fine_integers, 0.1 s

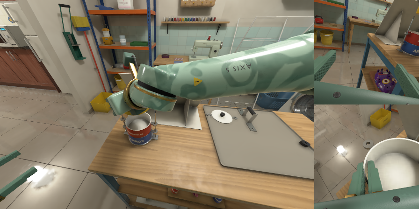R 441 226 236, 37 73 -57, 89 -45 -1, 7. L 222 503 76, 99 -15 -7, -15 -99 -2, 110. Base. Head 18 38. Camera 211 26 446, 75 24 -62, 30 -95 0
44142,22644,23647,-20687,-12603,-10689,687,22174,50273,7560,22289,-1891,20762,11000,0,0,0,3059,6682

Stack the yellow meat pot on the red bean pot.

44112,22540,22601,-20688,-12625,-10713,16,22166,50263,7570,22286,-1894,20767,11000,8,-19,0,3054,6683
